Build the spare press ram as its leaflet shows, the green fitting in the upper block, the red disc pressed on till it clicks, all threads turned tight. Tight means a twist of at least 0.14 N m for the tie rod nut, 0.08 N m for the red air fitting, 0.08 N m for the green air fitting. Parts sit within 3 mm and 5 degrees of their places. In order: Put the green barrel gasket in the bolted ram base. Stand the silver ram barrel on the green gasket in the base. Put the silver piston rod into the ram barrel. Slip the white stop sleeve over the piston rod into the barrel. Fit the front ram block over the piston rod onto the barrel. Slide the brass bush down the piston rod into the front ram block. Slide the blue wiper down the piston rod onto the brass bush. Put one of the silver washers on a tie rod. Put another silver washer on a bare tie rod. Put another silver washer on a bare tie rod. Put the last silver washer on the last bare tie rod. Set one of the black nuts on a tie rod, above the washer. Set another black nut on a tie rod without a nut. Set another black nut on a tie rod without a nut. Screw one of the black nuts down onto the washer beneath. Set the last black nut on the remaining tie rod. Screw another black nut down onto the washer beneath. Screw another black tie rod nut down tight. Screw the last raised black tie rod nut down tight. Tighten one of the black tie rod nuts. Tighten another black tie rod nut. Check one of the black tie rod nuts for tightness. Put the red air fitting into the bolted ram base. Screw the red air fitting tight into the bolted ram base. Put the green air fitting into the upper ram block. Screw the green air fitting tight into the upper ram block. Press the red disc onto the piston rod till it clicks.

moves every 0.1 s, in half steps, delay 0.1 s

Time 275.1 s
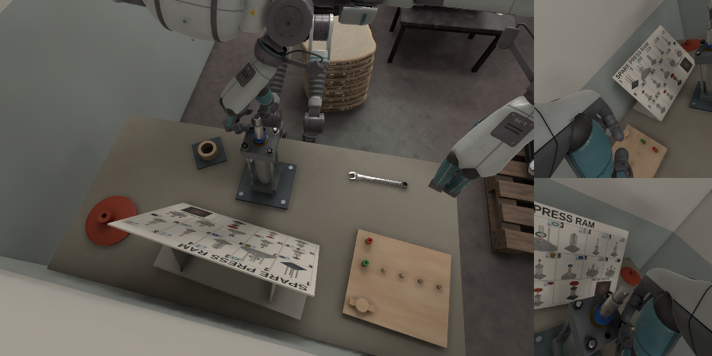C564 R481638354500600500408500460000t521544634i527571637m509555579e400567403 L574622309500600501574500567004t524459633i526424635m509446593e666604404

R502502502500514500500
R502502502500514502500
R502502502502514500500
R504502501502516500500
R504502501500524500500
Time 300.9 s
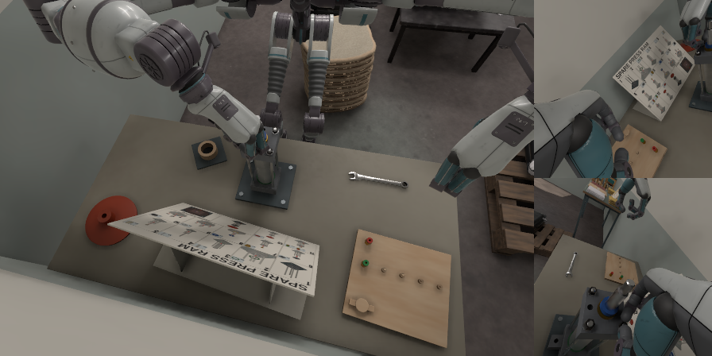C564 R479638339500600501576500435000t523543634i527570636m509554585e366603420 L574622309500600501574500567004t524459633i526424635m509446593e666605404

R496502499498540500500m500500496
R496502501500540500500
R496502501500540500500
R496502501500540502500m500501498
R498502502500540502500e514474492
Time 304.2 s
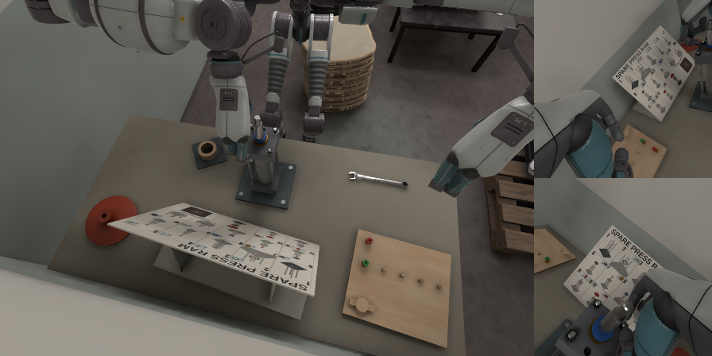C564 R478638340500600500491500400005t520540634i527574637m509555579e375588415 L574622309500600501574500567004t524459633i526424635m509446593e666604404

Rt503502499i500500499m500500507
Rt504502500m500500507
Rt503502500m500500508
Rm500500507
hold
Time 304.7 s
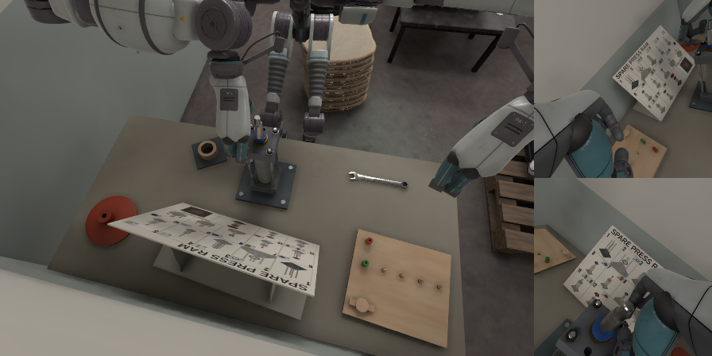C564 R478638340499600500491500400005t523540634i527576636m509555587e375588415 L574622309500600501574500567004t524459633i526424635m509446593e666604404

hold
Rm500500501
hold
R498500500
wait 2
R500498500 L498500502
R498482500 L484502509500492500500
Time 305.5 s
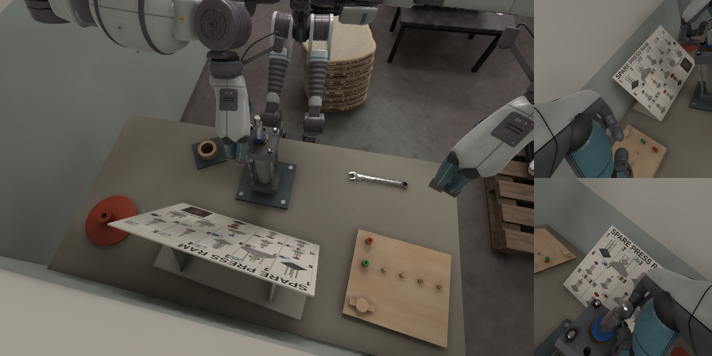C564 R478638340500600500491500400004t524541634i527576636m509555592e374588415 L574622309500600501574500567004t524459633i526424635m509446593e666604404

R490466498 L468504519500482500500
R465466494 L445506533500472500500
R437476487e469504539 L429508542500464500500
R411484478e458512551 L414510547500458498500
R397484473e453520557 L410510551498456498500e472484464
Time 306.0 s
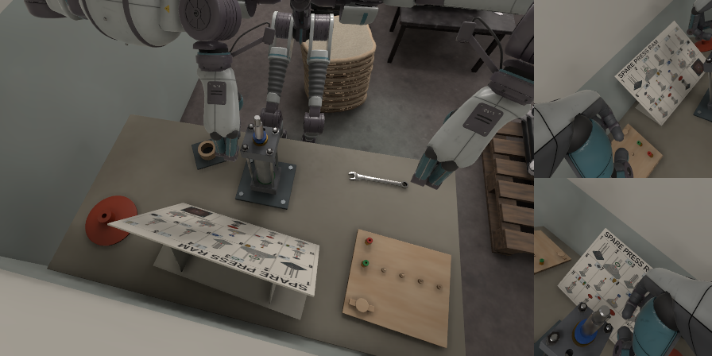C564 R471632338499600500491500400004t524541634i527576636m509555592e371587420 L564624315499600501560499580004t524459633i526424635m509446593e666603403

R389486472e455524559 L410510551498454500500e462482452
R391486472e459524556 L410512551500452502500e452466449
R391486474e464522552 L410510551500452500500
R391484474e469522547 L409510553500454500500
R391486474e471520546 L409512553500454500500
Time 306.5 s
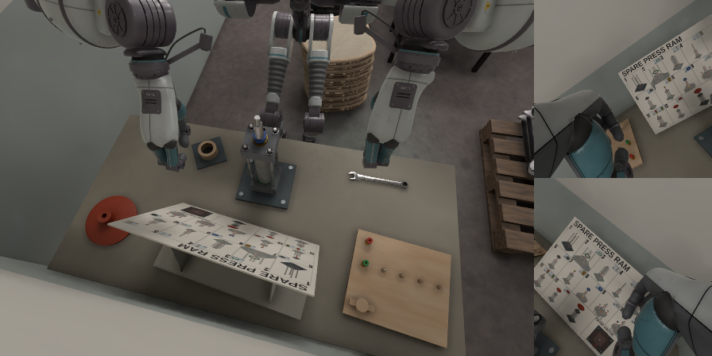C564 R444628331500600500491500400004t524541634i527576636m509555592e360593434 L541626329500600500522500598004t524459633i526424635m509446593e655595392

R391486472e477518538 L410512551500454498500
R391486472e479516537 L410510549500454498500
R393486473e485514528 L410512551502454498500
R399488476e487512524 L409512553502454498500e366440443
R409488477e491510519 L410512551502454498500e362432457
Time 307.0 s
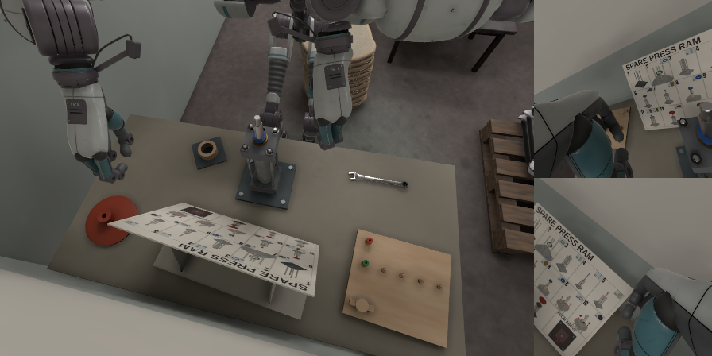C564 R415624324500600500491500400004t524541634i527576636m509555592e355597444 L518629342499600500481500598004t524459633i526424635m509446593e628580375

R428492483e494508513 L418516546500456498500e368446464
R451492489 L432520540500462498500e383466471
R477496494 L457526525502476500500
L482530509
L498522502
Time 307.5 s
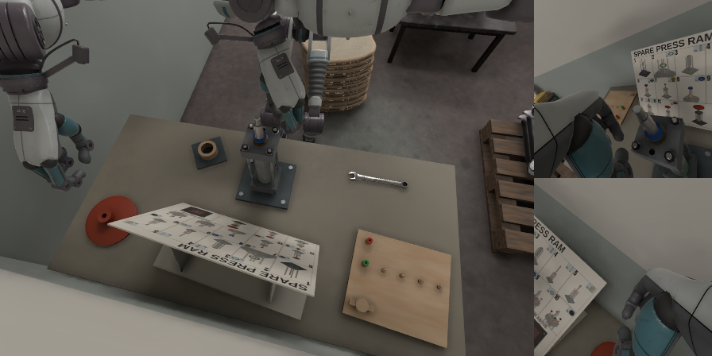C564 R398622320500600500491500400004t524541634i527576636m509555592e353599447 L499634354500600500448500586004t524459633i526424635m509446593e599570366

L502508500
hold
hold
hold
hold
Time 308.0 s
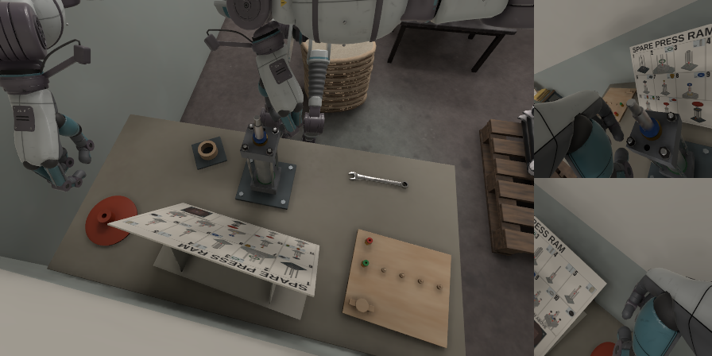C564 R399622320499600500491499400004t524541634i527576636m509555592e353599447 L499637354500600501448499585004t524459633i526424635m509446593e598571365

L500506500
L500512500
L497510504
L491504503
L475500489
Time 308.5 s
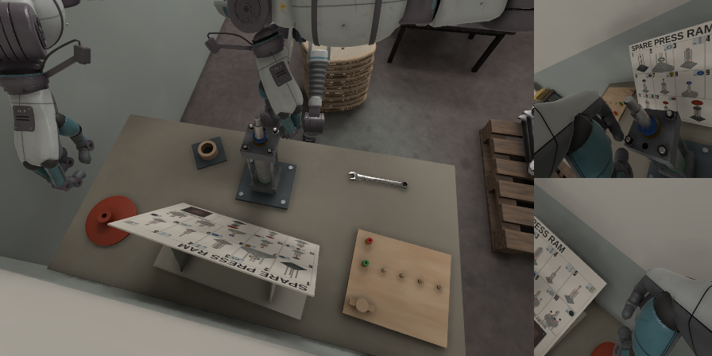C564 R399622320499600500491500400004t524541634i527576636m509555592e353599447 L499638354500600501448499585004t524459633i526424635m509446593e597572365

L462500473
L476500465i500503499
L502502468
L532500492498500500500i500501500e533498510
L545500520e538492515
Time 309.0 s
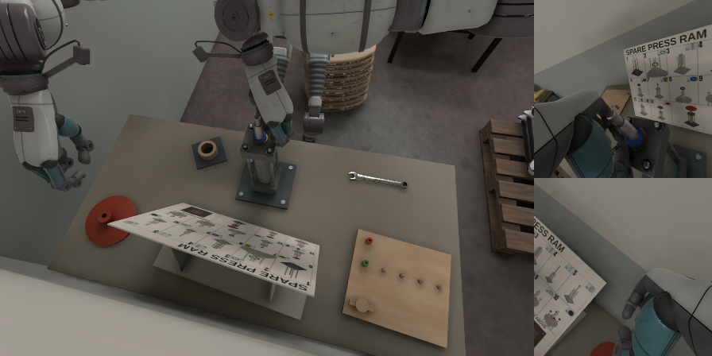C564 R398622320499600500490500400004t524541634i527576636m509555592e353599447 L494638348500600501448499585004t524459633i526424635m509446593e594573363

L530500538
L504502533
L473502505
L455502478
L472500464
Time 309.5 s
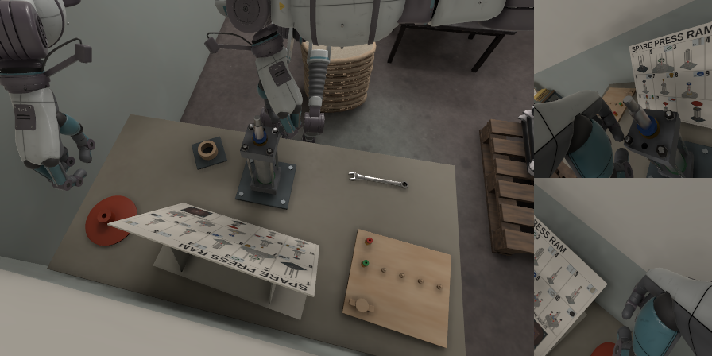C564 R400622320499600499491499400004t524541634i527576636m509555592e353599447 L497638353500600500448500585004t524459633i526424636m509446593e595572365

L503502470
L536500494
L547500523e542496514
L528500536
L504502533t493497499
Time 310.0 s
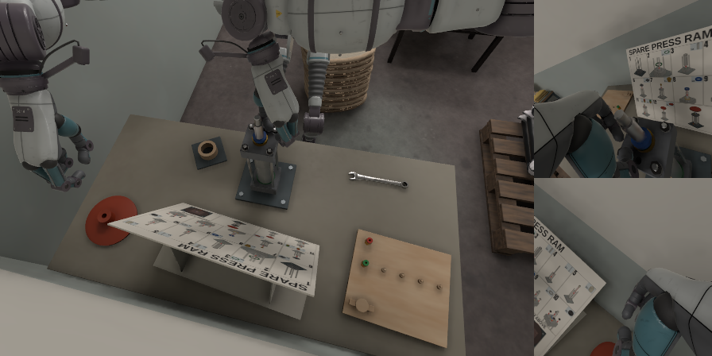C564 R398622320499600500490500400004t524541634i527576636m509555592e353599447 L497638349500600501448499585007t532462635i526424636m509446593e597572364

L472500507t498499500
L457502480
L474502465t500500499
L502502468t501500500
L534498494
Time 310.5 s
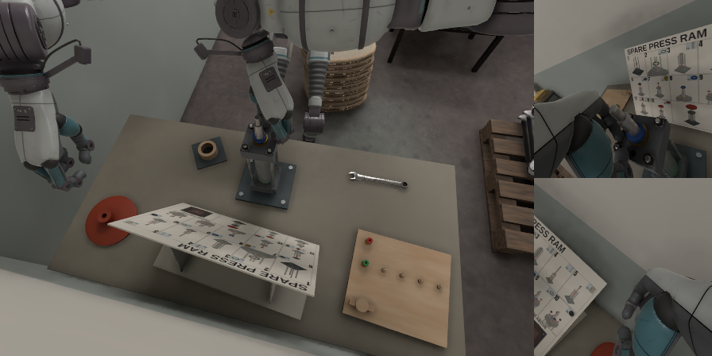C564 R399622320499600500491500400004t524541634i527576636m509555592e353599447 L493639350500600501448500585004t524459633i526424636m509446593e592572363

L547498521e542496514
L530500534t496499500e526492511
L512502537t491500500e501494504
R504496503500500500500 L507502530t487502500e496496501
Lt493500499
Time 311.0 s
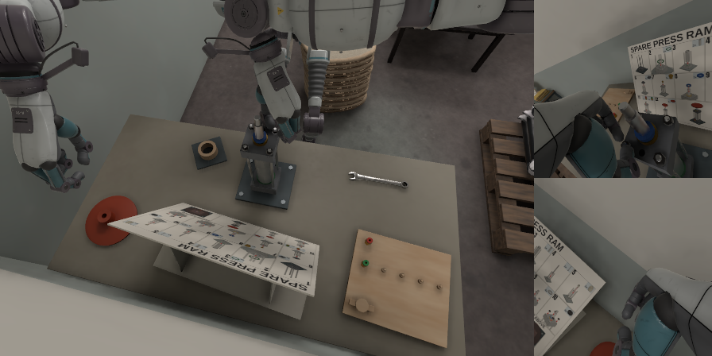C564 R398623320500600500490500400004t524541634i527576636m509555592e353599447 L498639352500600501448500585004t528459634i526424636m509446593e597572365

R500500500 Lt497500499
L496502497t499500500
Lt501500500
Lt501500500
L500498502
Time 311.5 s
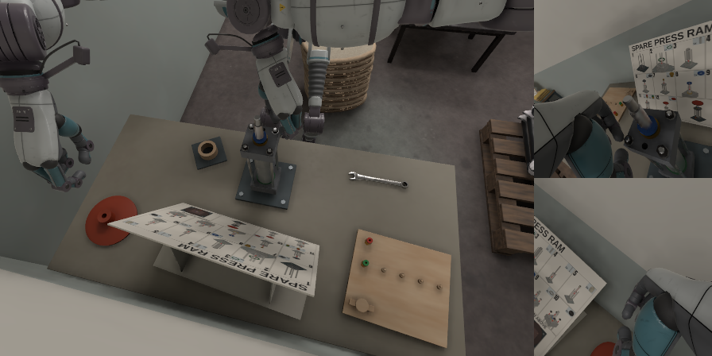C564 R399622320500600500491500400004t524541634i527576636m509555592e353599447 L499639354500600501448500585004t523460633i526424636m509446593e597571365

L498498502
hold
hold
hold
hold
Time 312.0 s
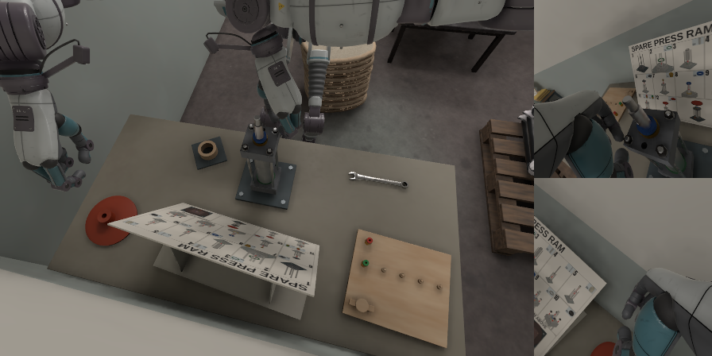C564 R399622320500600500491500400004t524541634i527576636m509555592e353599447 L498638354500600500448500585004t524460633i526424636m509446593e597571365

L497500495500482500500
L494500489500464500500
L488500486500456500500e451480499
L488500488500454500500e451458511
L493498493500454500500e455458514
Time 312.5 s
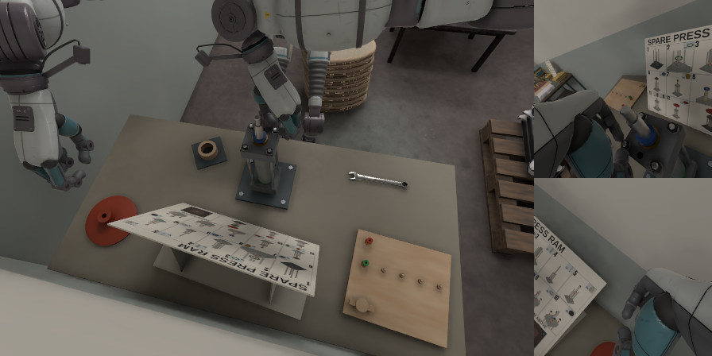C564 R399622320499600500491500400004t524541634i527576636m509555592e353599447 L497638352500600501429499570004t524460633i526424636m509446593e591570364

L498496500500458498500t500498500i500502500
L502500500500474498500t501495500i501505500
Lt500495500i500505500
Lt500496500i501505500
L500500500t500501500i500501500
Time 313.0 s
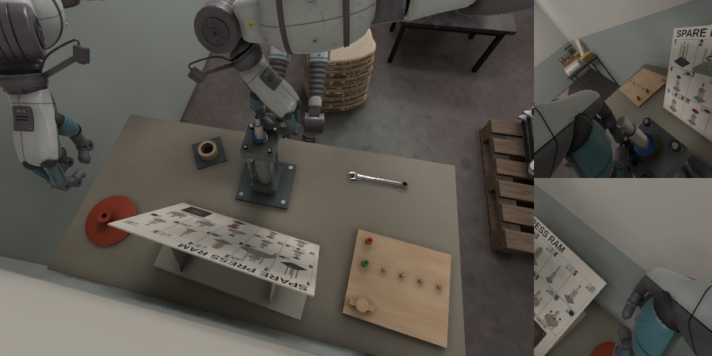C564 R399622320500600500491500400004t524541634i527576636m509555592e353599447 L496638351500600501414500551000t524456634i527428636m509446593e583564366

Lt501494496i501507496m500500498
L500500500500504500500t501492496i501508495m500500496
L500500500500516500500
L500500500500528500500t501491496i502509495m500500496
L500500498500534500500m500500496
L500500498500538500500t501490496i502510495
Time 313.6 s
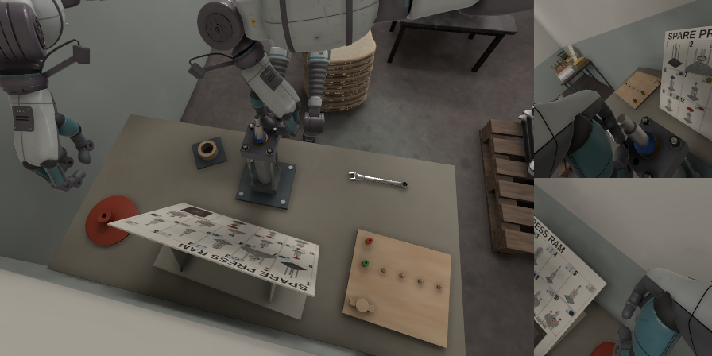C564 R399622320500600500491500400004t524541634i527576636m509555592e353599447 L496638351500600501420500560000t525456633i527429636m509446589e585565366

L500500498500538500500
L500502498500538502500t500489494i502511494m500500498e535504506
L500502498500538502500t500488494
L500502498500538500500t500487493i502512493
L498502498500538500500i503513493m500500499
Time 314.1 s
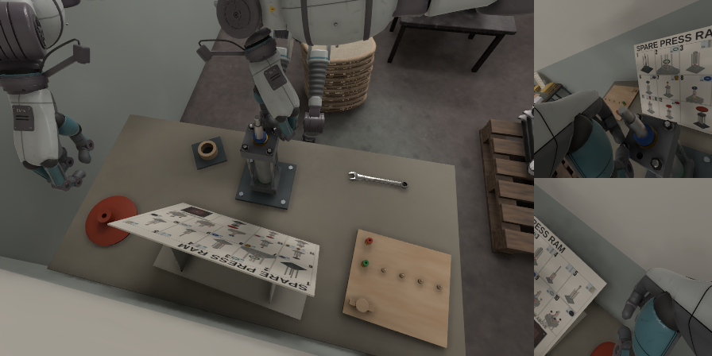C564 R399622320500600500491500400004t524541634i527576636m509555592e353599447 L497638351500600500444500583000t525457634i527429636m509446584e594566367

L498502498500538500500t500486493
L498502498500538500500t500486492i503514492m500500499
L498502498502538500500t500485492e541514507
L498502498502538502500i502515492m500499499
L498502500500538502500
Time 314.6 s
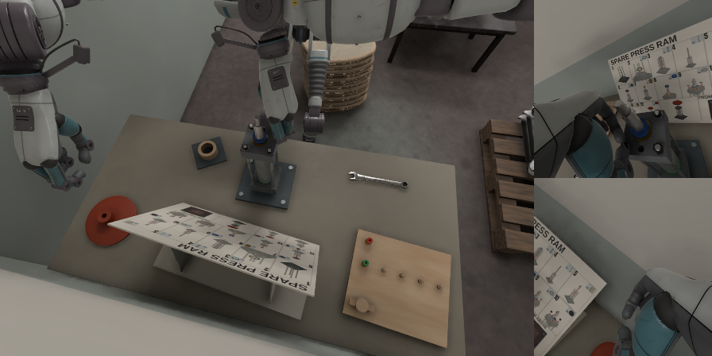C564 R399622320500600500491500400004t524541634i527576636m509555592e353599447 L497638350501600500475500597000t525456634i528429636m509446583e604570368

L498502500500538502500t501484491i502516490m500500499e543540498
L500502498500534500500e538554491
L502502498500522500500
Lt502483490i502517489m500500499
hold
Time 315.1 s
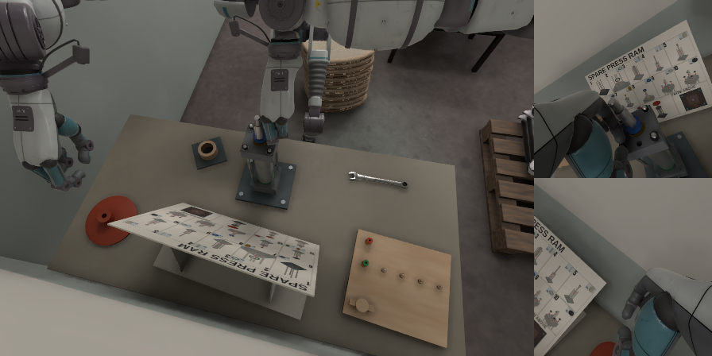C564 R399622320500600500490500400004t524541634i527576636m509555592e353599447 L496638350501600500505500600000t524456634i528429636m509445582e613579367

Lt502482490i502518489m500499499
Lt501486493i501514492m500500499
L500502500t500495498i500505498m500501500
L500502500502500500500t499500500i499499500m500501501
Lt499501500m500500501
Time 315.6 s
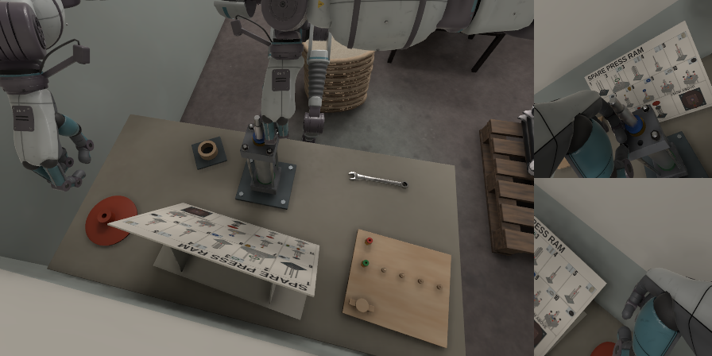C564 R399622320500600500491500400004t524541634i527576636m509555592e353599447 L496638350500600500505500600000t525456634i530430636m509445581e613579367

Li499498500
Lt500502500
Lt500504500i499496500
hold
Lt500501500i499497500m500500504
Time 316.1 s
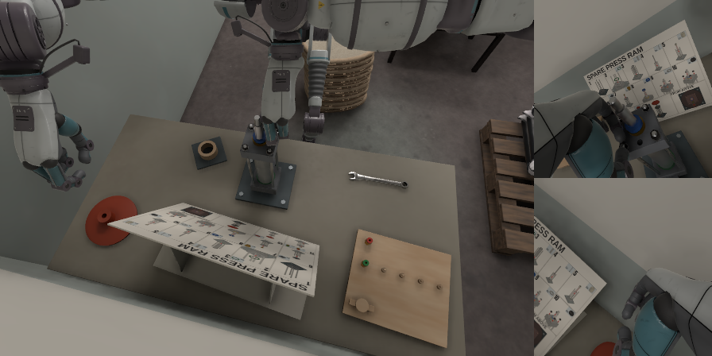C564 R399622320500600500491500400004t524541634i527576636m509555592e353599447 L496638350500600501505499600003t525459634i529426636m509445582e614579367

Lm500500507
Li499500500m500500507
Li499500499m500500506
Lm500500504
hold
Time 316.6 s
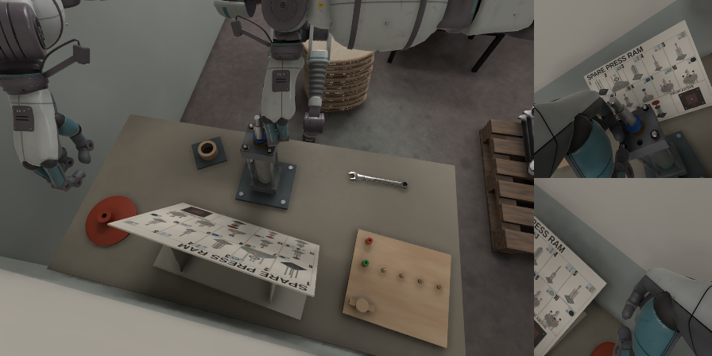C564 R399622320500600500491500400004t524541634i527576636m509555592e353599447 L496638350500600501505499600004t525459634i527424636m509446591e614579367

hold
Lm500500501
hold
L502500500
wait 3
L500502500500476500500
L500502502500452500500
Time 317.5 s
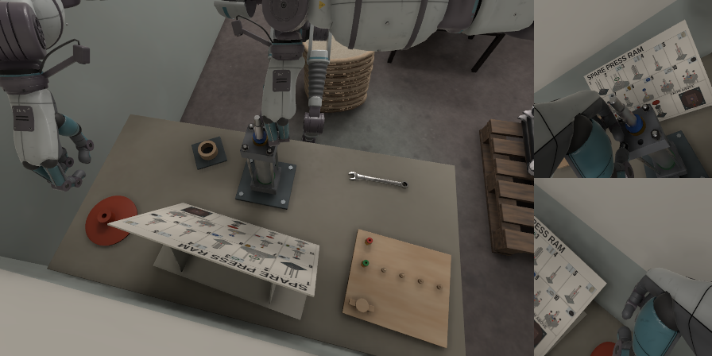C564 R399622320500600500491500400004t524541634i527576636m509555592e353599447 L497638350500600501505499600004t525459634i527424635m509446593e614579368

L498500502498442500500
L498500502498440500500e435472488
L498500502500440498500
L499500504500440498500
L498500502500440498500e436476494
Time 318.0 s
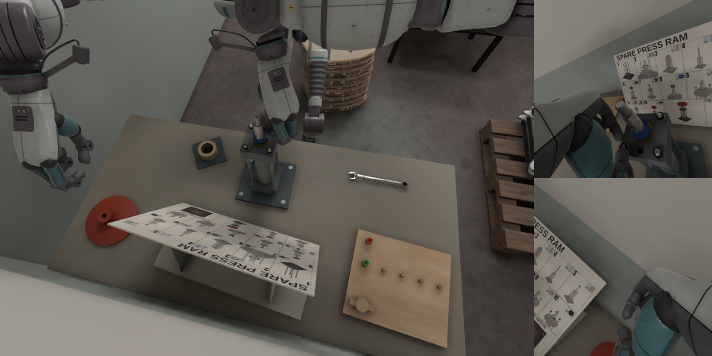C564 R399622320500600500491500400004t524541634i527576636m509555592e353599447 L497638351499600501458499591004t525459634i527424635m509446593e600574365

L498500502500440498500e439448511
L498498502500440498500e443452512
L497498504500444498500i500501500e449458513
L500500502500466498500i500505500
hold
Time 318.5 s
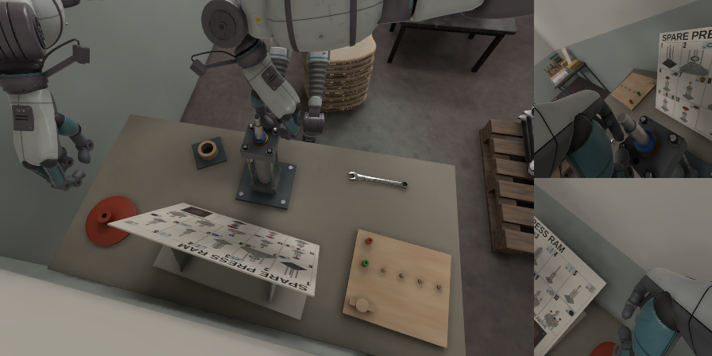C564 R399622321500600500491500400004t524541634i527576636m509555592e353599447 L496638351499600501418499558004t525459634i527424635m509446593e585565366

L502500498500498500500i501505500
Li501505500
Li501505500
Lt500496498i500503498m500500499
Lt500495498m500500497
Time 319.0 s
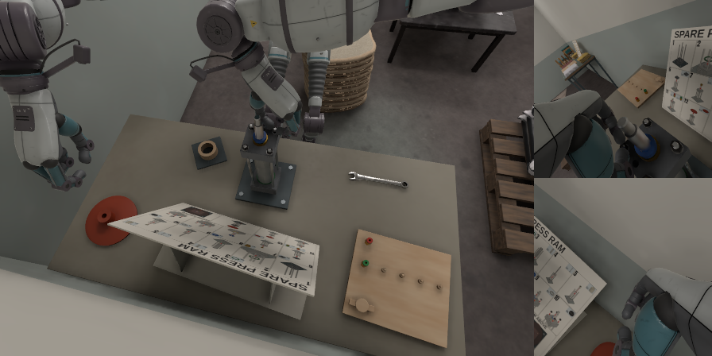C564 R399622320499600500491500400004t524541634i527576636m509555592e353599447 L497638351500600500415499553001t525459634i528431636m509446593e584564366

Lt500494498i501505497m500500496
Lt500494498
Li501507497m500500498
Lt500494497m500500498
Lt500493497i501508496
Lt501492497m500500498
Li502509495
hold
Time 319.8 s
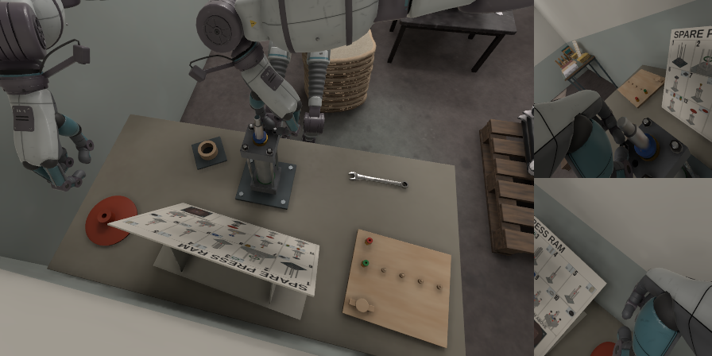C564 R399622320500600500491500400004t524541634i527576636m509555592e353599447 L496638351500600500415499553000t524457633i527430636m509445587e584564366

Lt501491496i502510495m500500499
hold
Lt501490495i502511494m500500499
hold
Lt501489495i502512493m500500499
hold
Lt501488494i502513493m500500499
hold
Lt502487494i503514492m500500499
hold
Lt502485493i503515491m500500498
hold
Lt502485492i503516490
hold
Lt502483492i504517490
hold
Lt502482491i504518489m500499499
hold
Lt502482490i504519488m500500498
hold
Lt503481489i505520487m500500499
hold
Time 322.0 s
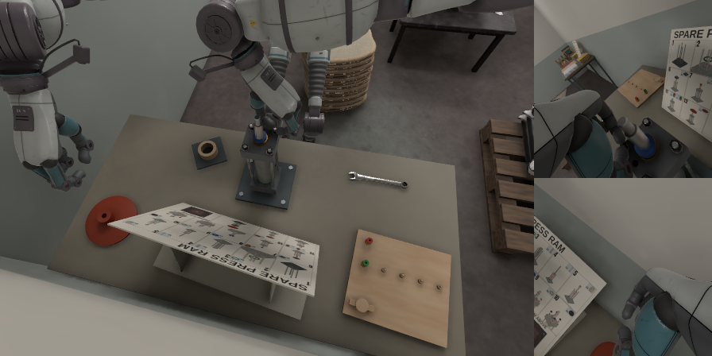C564 R399622320500600500491500400004t524541634i527576636m509555592e353599447 L496638351499600500415499553000t524457633i527430636m509445580e584564366

Lt503479488i505521486m500499499
hold
L500502500500504498500
L500502500500516498500
L500502500500528500500e520498504
L500502498500536500500
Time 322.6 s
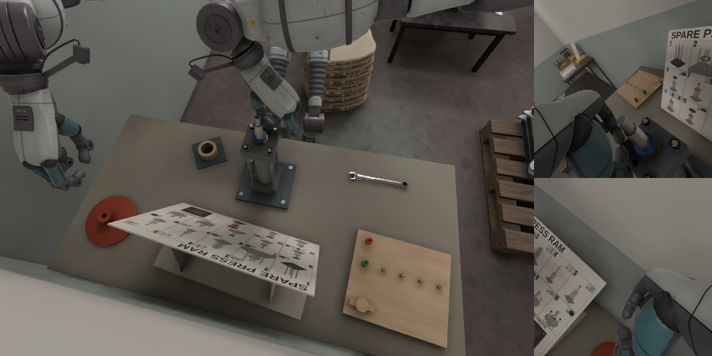C564 R399622320500600500491500400004t524541634i527576636m509555592e353599447 L496638351500600501418500557000t525457633i527430636m509444579e585564366

L500502498500538500500
L500502498500540500500
L500502498500540500500
L500502498500540500500
L500502498500538500500e537508507
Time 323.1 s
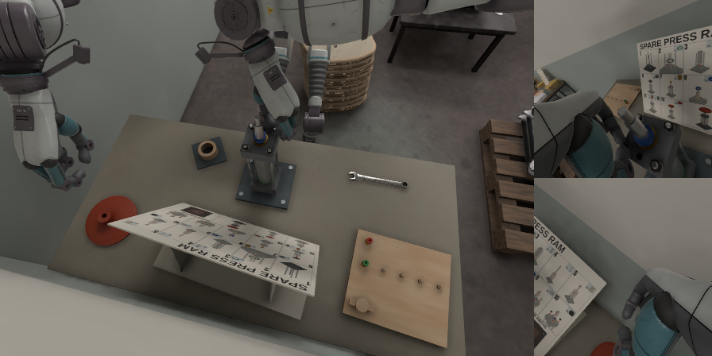C564 R399622320500600500491500400004t524541634i527576636m509555592e353599447 L497638351500600500441500581000t526457633i527430636m509444579e593565367

L500500500500490500500
hold
hold
hold
hold
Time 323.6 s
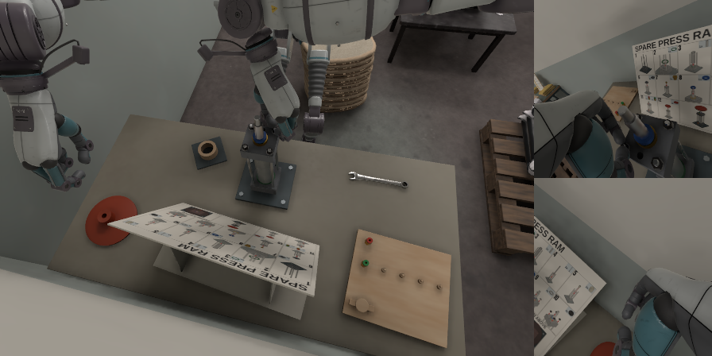C564 R399622320500600500491500400004t524541634i527576636m509555592e353599447 L497638351500600501443500582000t526457634i527430636m509444579e594565367

Lt500486493i503514492
Lt500497498i501504498
Lt500501500i500499500
hold
Lt500502500i499498500
Lt500502500
Lt500504500i499496500
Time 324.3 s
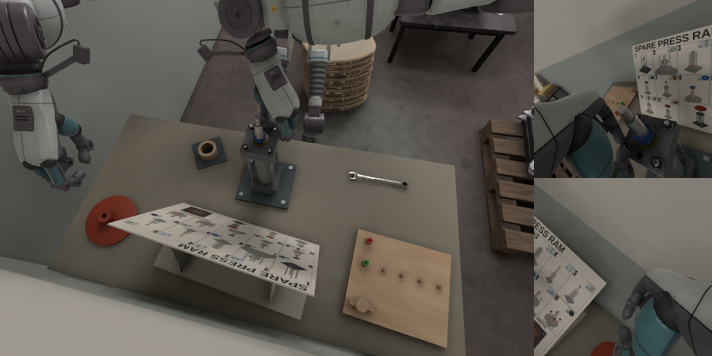C564 R399622320500600500491500400004t524541634i527576636m509555592e353599447 L497638351500600501443500582002t526458634i527429636m509444579e593565367

hold
Lt500501500i500496500m500501505
Lt499499500m500502509
Lm500502509
Lm499500507
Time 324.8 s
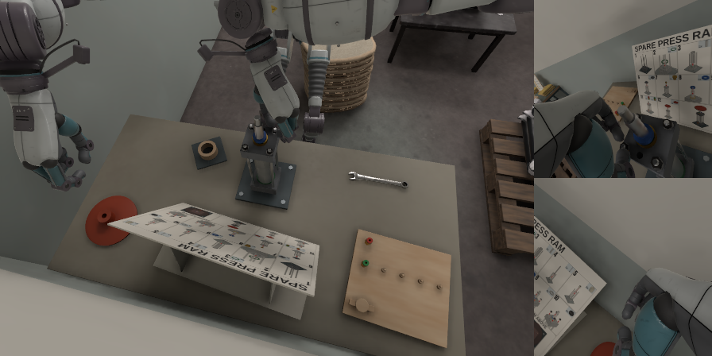C564 R399622320500600500491500400004t524541634i527576636m509555592e353599447 L497638351500600501443500582006t525461634i527424636m509446586e593565367

Lt499499500m499500505
Li500501499
Lm500500502
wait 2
L498500500500488500500
L498502502500478500500t500498499i500501500
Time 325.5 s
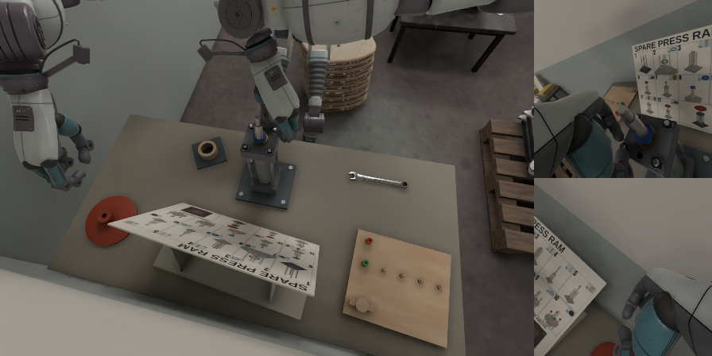C564 R399622320500600500491500400004t524541634i527576636m509555592e353599447 L497638351500600501443500582004t524459634i527424635m508446593e593565367

L496502501500484500500t500495499i500505500
L498502500500494500500t500495500
Li500505500
Lt500502500i500501500
Lt501494496i502507496m500500498
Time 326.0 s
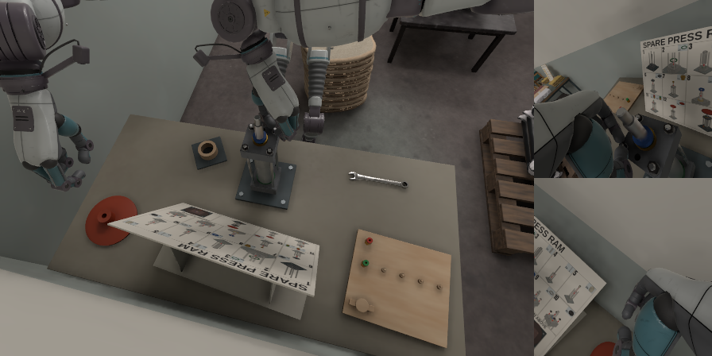C564 R399622320500600500491500400004t524541634i527576636m509555592e353599447 L496638351500600500435500576000t524456634i527428636m508446593e590565367

Lt501489494i502511494m500500496
Lt501490495i502510494
Lt501488495i502511494m500500496
Lm500500496
L500500500i502513493m500500496
